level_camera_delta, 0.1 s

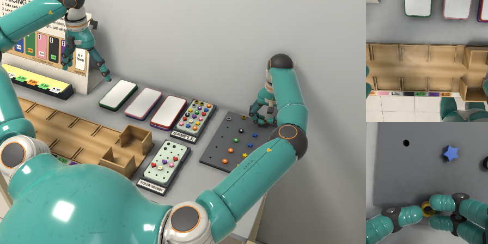R 275 900 944, -5 100 1, -98 -5 18, 6, tips 0 -13 129, 12 11 131, -12 9 131. L -291 682 944, 0 100 0, 90 0 -45, 126, tips 0 75 145, 12 -74 147, -12 -74 147. Base. Camera 928, 0 69 72, 100 0 0

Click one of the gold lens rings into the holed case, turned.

R481480494500496500494t500502499i500498498m500498499 L500500500 B500500500
